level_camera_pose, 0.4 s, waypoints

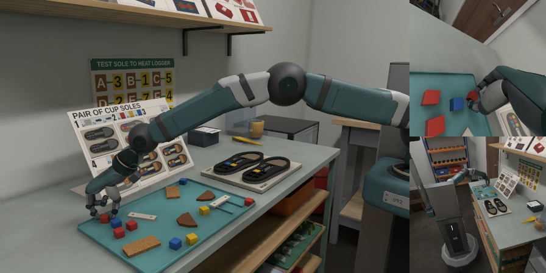R -264 399 717, 0 100 8, -100 0 -2, 11, tips 15 28 124, 16 65 125, 6 43 73. Base. Camera 422, 0 25 97, 100 0 0
R434600429500600508400500498011t500500500i500500500m500500500 B500500500

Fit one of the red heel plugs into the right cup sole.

R434600429500600508400500498000t500508499i500492498
